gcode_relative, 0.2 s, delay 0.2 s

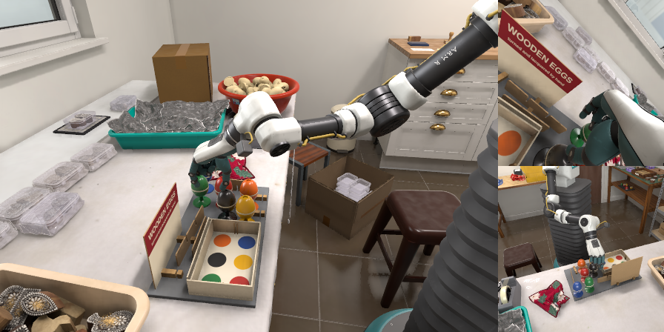R 492 -547 128, 1 -11 -99, 75 -66 8, 30, tips 15 17 124, 15 80 126, 6 43 75, -10 40 66, -21 39 60. Base. Camera 759 5 546, -49 -70 -52, -81 58 -2

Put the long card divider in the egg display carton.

G91 G1 X8.7 Y-4.0 Z-7.9 A-1.7 B-0.5 C-3.5 S7.7
M100 (thumb) -0.1 5.9 0.0
M100 (index) 0.0 -3.8 0.1
